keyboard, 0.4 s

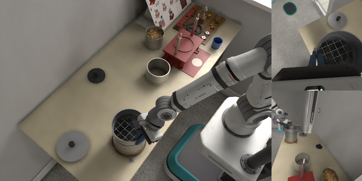R 42 933 321, -41 89 -23, -49 0 87, 4. Camera 1879, 3 86 51, 100 -4 0

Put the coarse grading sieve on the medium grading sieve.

> f6 x4
